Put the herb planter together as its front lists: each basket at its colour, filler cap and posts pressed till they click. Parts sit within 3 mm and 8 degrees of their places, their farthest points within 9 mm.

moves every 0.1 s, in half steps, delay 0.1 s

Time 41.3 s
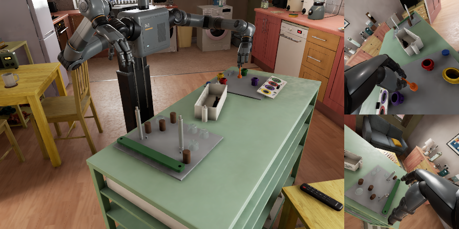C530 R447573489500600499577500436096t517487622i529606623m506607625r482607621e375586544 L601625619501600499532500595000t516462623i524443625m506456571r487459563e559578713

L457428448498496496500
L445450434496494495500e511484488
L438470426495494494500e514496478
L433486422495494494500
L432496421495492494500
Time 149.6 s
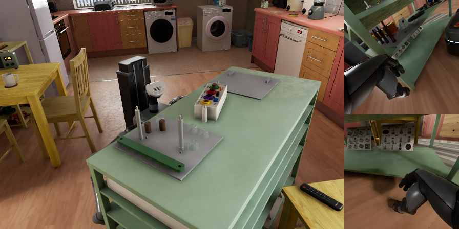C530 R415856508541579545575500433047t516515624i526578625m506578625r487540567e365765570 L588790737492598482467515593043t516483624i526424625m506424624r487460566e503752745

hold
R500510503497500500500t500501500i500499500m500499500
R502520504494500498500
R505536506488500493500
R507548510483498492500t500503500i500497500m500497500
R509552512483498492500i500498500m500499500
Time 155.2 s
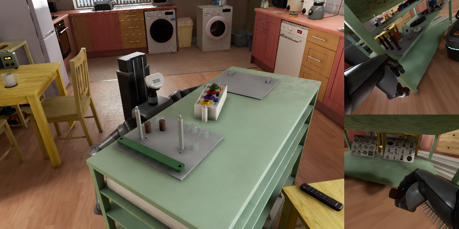C530 R418841512545582534575485435023t517526623i525566624m506566624r487542556e365752577 L588772737492598482467515593043t516483624i526424625m506424624r487460566e503735745

R500462500e500462500 L500462500e500462500
R500460500e500462500 L500462500e500462500
R500462500e502462501 L500464500e500462500
R500462500e502462501 L500462500e500460500
R501460498e500460500 L500458500e500460500
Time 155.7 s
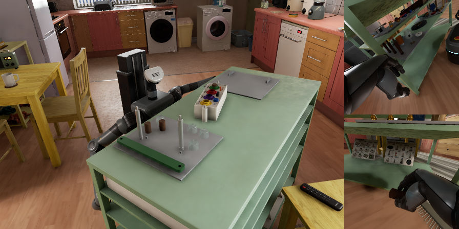C530 R418831512546582534575485435023t517526623i525566624m506566624r487542556e365741577 L588761737492598482467515593043t516483624i526424625m506424624r487460566e503724745

R501460498e500460500 L500460500e500462500
R500462500e500460500 L500462500e500462500
R500464500e500462500 L500464500e500462500
R500464500e500462500 L500462500e500462500
R500462500e499462502 L500462500e500462500
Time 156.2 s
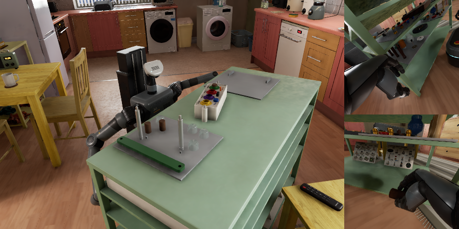C530 R418820512546582534575485435023t517526623i525566624m506566624r487542556e365731577 L588751737492598482467515593043t516483624i526424625m506424624r487460566e503714745

R500464500e502464501 L500464500e500464500
R500464500e502462501 L500464500e501462498
R500460500e500458500 L500460500e500460500
R500458500e499458502 L500458500e500460500
R500460500e499460502 L500460500e500460500
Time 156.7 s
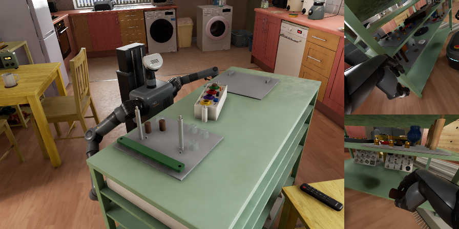C530 R418808512546582534575485435023t517526623i525566624m506566624r487542556e365720577 L588739737492598482467515593043t516483624i526424625m506424624r487460566e503703745

R500462500e499460502 L500462500e500460500
R500464500e500462500 L500464500e500462500
R500464500e502462501 L500464500e501464498
R500460500e502460501 L500460500e501460498
R500456500e499456502 L500456500e500456500
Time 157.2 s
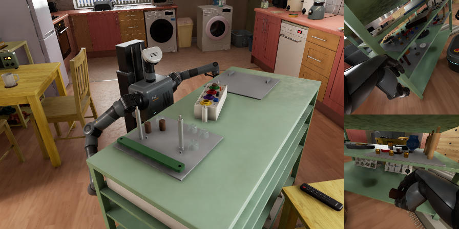C530 R418797512546582534575485435023t517526623i525566624m506566624r487542556e366709577 L588728737492598482467515593043t516483624i526424625m506424624r487460566e503692745

R500458500e499458502 L500458500e500458500
R500462500e500460500 L500462500e500462500
R500460500e500460500 L500460500e500460500
R500458500e499458502 L500458500e500460500
R500462500e500460500 L500462500e500460500
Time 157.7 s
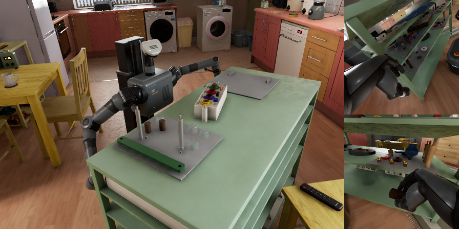C530 R418787512546582534575485435023t517526623i525566624m506566624r487542556e365698577 L588718737492598482467515593043t516483624i526424625m506424624r487460566e503681745

R500462500e500462500 L500462500e500462500
R500462500e500462500 L500462500e500462500
R500462500e500462500 L500462500e500462500
R500462500e500462500 L500464500e500462500
R500462500e500462500 L500462500e500462500
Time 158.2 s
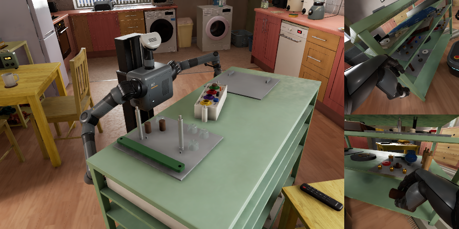C530 R418777512546582534575485435023t517526623i525566624m506566624r487542556e365687577 L588708737492598482467515593043t516483624i526424625m506424624r487460566e503670745

R500462500e500462500 L500462500e500462500
R500462500e500462500 L500460500e500462500
R500462500e500462500 L500462500e500462500
R500462500e502462501 L500464500e500462500
R500464500e503462500 L500464500e500462500
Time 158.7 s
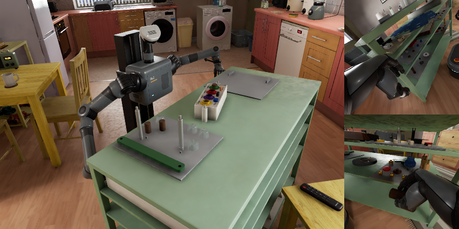C530 R418766512546582534575485435023t517526623i525566624m506566624r487542556e365677577 L588697737492598482467514593043t516483624i526424625m506424624r487460566e503660745

R500468500e504464498 L500468500e501462498
R500474500e504470498 L498474499e500468500
R500482500e503478500 L498480499e500476500
R500488500e500486500 L500486500e500486500
hold
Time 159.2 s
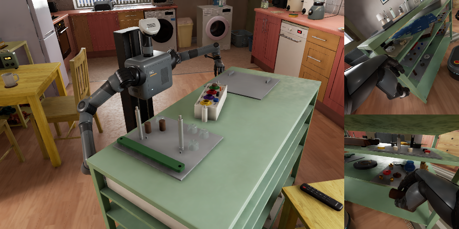C530 R418760512546582534575485435023t517526623i525566624m506566624r487542556e366670577 L588691737492598482467515593043t516483624i526424625m506424624r487460566e503652745

hold
hold
R500494500 L500496500
R500488500e499488502 L500488500e500488500
R500480500e502480501 L500480500e500478500
R500472500e502472501 L500472500e500470500
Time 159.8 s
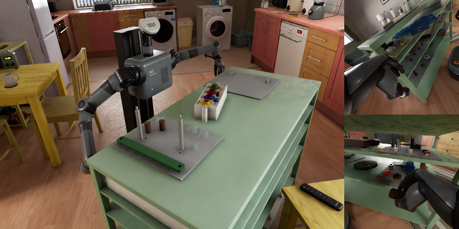C530 R418757512546582534575485435023t517526623i525566624m506566624r487542556e366667577 L588688737492598482467515593043t516483624i526424625m506424624r487460566e503650745

R500466500e500464500 L500466500e500466500
R500458500e497458500 L500456500e500460500
R500450500e495452504 L500448500e502458501
R498450499e495454504 L500452500e500458500
R498458499e499458502 L500458500e500460500
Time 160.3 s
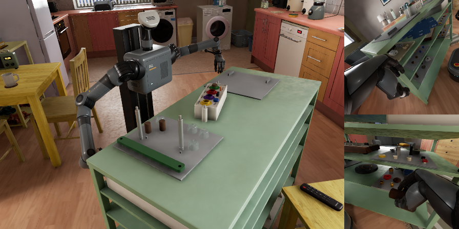C530 R418747512545582534575485435023t517526623i525566624m506566624r487542556e365656577 L588677737492598482467515593043t516483624i526424625m506424624r487460566e503639745

R500460500e500462500 L500462500e500462500
R502462501e502462501 L500464500e500462500
R500462500e502460501 L500462500e500460500
R500460500e500458500 L500458500e500458500
R500458500e499458502 L500456500e500458500
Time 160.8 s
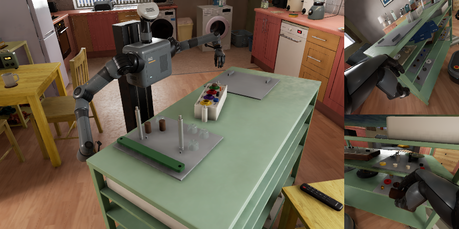C530 R418736512546582534575485435023t517526623i525566624m506566624r487542556e365645577 L588667737492598482467515593043t516483624i526424625m506424624r487460566e503628745

R500458500e499460502 L500458500e500460500
R500460500e500460500 L500462500e500462500
R500462500e501462498 L500464500e501462498
R501460498e500460500 L500460500e500460500
R501460498e500460500 L500460500e500460500
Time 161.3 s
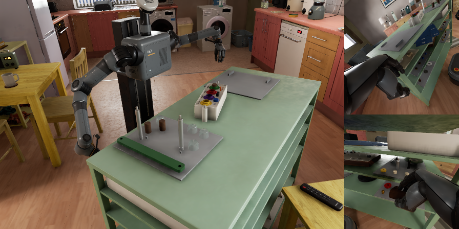C530 R418725512546582534575485435023t517526623i525566624m506566624r487542556e365634577 L588655737492598482467515593043t516483624i526424625m506424624r487460566e503617745

R500462500e500460500 L500462500e500460500
R500460500e499460502 L500460500e500460500
R500462500e499462502 L500460500e500462500
R500464500e500462500 L500462500e501464498
R500462500e500462500 L500462500e501462498
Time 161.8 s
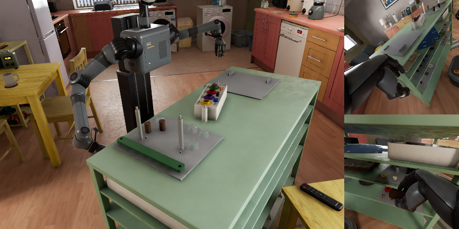C530 R418713512546582534575485435023t517526623i525566624m506566624r487542556e365623577 L588643737492598482467514593043t516483624i526424625m506424624r487460566e503607745

R500460500e500460500 L500462500e500460500
R500462500e500460500 L500462500e500460500
R500462500e500460500 L500460500e500460500
R500462500e500462503 L500462500e500462500
R500460500e500462503 L500462500e500462500
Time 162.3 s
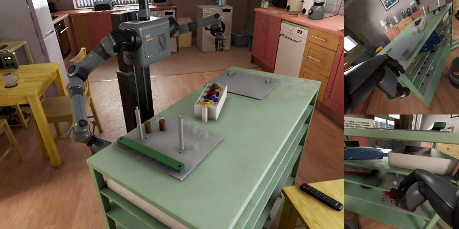C530 R418703512546582534575485435023t517526623i525566624m506566624r487542556e365613577 L588634737492598482467515593043t516483624i526424625m506424624r487460566e503596745

R500460500e499460502 L500462500e500462500
R500462500e500460500 L500462500e500462500
R500468500e503464500 L500466500e501462498
R500476500e507470498 L500476500e501466498
R500486500e504482498 L500486500e500480500
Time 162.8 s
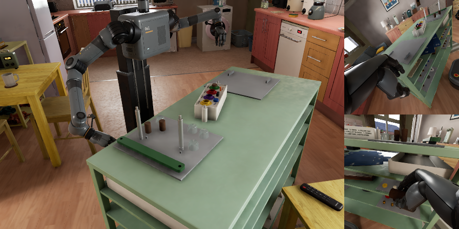C530 R418693512546582534575485435023t517526623i525566624m506566624r487542556e366603577 L588624737492598482467515593043t516483624i526424625m506424624r487460566e503585745

hold
hold
hold
hold
hold
R500490500500498500500 L502498494500502500500
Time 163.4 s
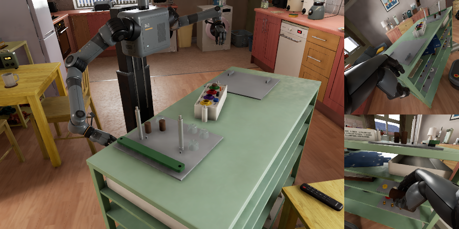C530 R418692512546582534575485435023t517526623i525566624m506566624r487542556e366602577 L588623737492598482467515593043t516483624i526424625m506424624r487460566e503585745

R500478500498494499500 L505496486500504500500
R498460499498488496500 L509494474500506500500
R498442496496482495500 L515492464501508498500
R502424494493474492500 L522490451502512497500
R502410494492470491500e485462484 L524490441502516497500
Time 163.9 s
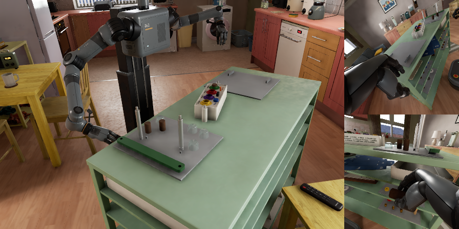C530 R418682512544582537581481445023t517526623i525566624m506566624r487542556e363597576 L590622731492598483473514595043t516483624i526424625m506424624r487460566e506585744

R510406493489468492500e486460479 L527488430501518498500
R519410492486468492500 L530488423501520498500
R528416489483470492500 L530488420502520497500
R534424485480472493500 L528488419502520497500e543486492
R541434486478474493500 L527488418501518496500
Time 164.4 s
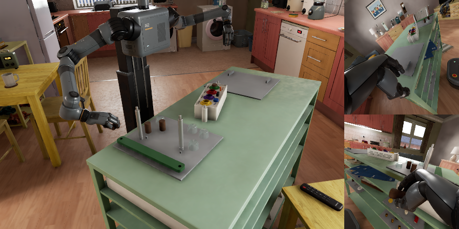C530 R423658509538584537592470474023t517526623i525566624m506566624r487542556e361589571 L598619710491599487491512599043t516483624i526424625m506424624r487460566e517583742

R546442485475476494500e502488481 L525490416501518496500
R550450483472478494500e503490480 L522490417502518497500
R555456484469480494500 L521492416502518497500
R559462482469482494500 L519492414501516496500
R562468481469484494500 L516492415500516497500
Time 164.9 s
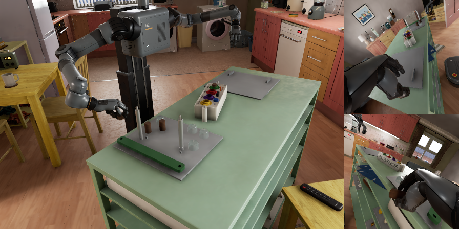C530 R436644504536591522593462503023t517526623i525566624m506566624r487542556e362588566 L604616687492599491509510599043t516483624i526424625m506424624r487460566e530580738

R562474484468484493500 L515494416501516498500e547478478
R563476482468486493500 L514494415502514497500
R563476482466486495500e512502474 L512496414501514496500
R563476482466486495500e513500472 L509496414501514496500
R563478482466486495500e516504472 L508498413501514496500
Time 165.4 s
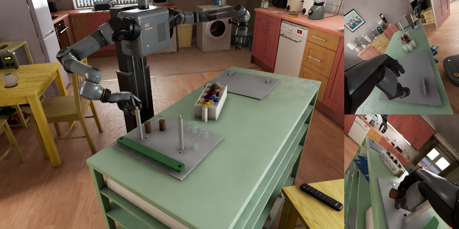C530 R454637498539592499588463529023t517526623i525566624m506566624r487542556e365589559 L608615664494600494523507597043t516483624i526424625m506424624r487460566e544574730

R563478482468486493500e517504470 L506498412500512497500
R563478482468486493500 L503500412500512497500
R563478482466486495500 L503500412501512496500
R564484485466486495500 L500502413501510496500
R564490488466488495500 L498502413500510497500
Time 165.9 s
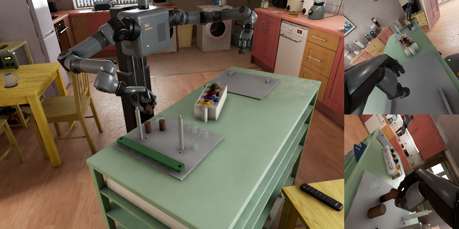C530 R472631492545586477581472551023t517526623i525566624m506566624r487542556e371591551 L609615640496600497535505594043t516483624i526424625m506424624r487460566e556577718

R565498494466488495500 L498504413500510497500
R564508501465490494500e520502477 L498502413502508497500
R567522508465492494500 L495502414502508497500
R566534515466492495500 L494504415501510496500
R565550526466494495500 L494504421500508497500
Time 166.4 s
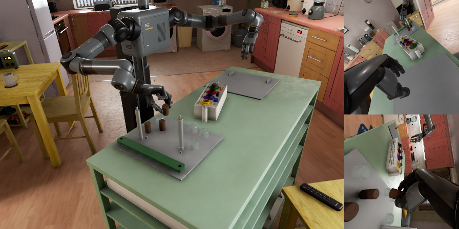C530 R492634492553571454573489567023t517526623i525566624m506566624r487542556e377592544 L608616614498600499544502590043t516483624i526424625m506424624r487460566e565583700

R562560534468498493500 L496502429500508497500
R552556534474498495500 L496502445500506497500
R541548528481498496500 L497502458500504497500
R527534520487500498500 L499500472
R515520514491500498500 L499500484500502500500
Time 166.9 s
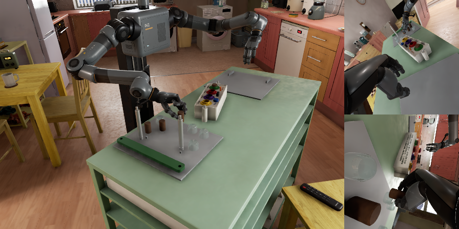C530 R505647498556558441572502570023t517526623i525566624m506566624r487542556e383602545 L607617600500600499548501587043t516483624i526424625m506424624r487460566e569585688

R507508508 L498500493500502500500
hold
hold
hold
hold
R498506499
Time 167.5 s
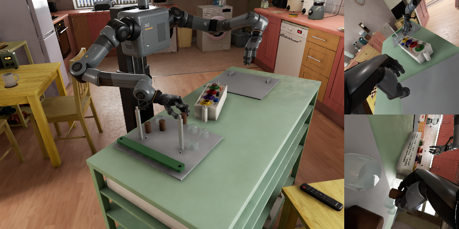C530 R506648499556556440571504570023t517526623i525566624m506566624r487542556e383603546 L607617599500600499549501587043t516483624i526424625m506424624r487460566e569585687

R500514500
R500518500
R500520500
R500518500
R500512500t501507499i500497500m500496499r500501500
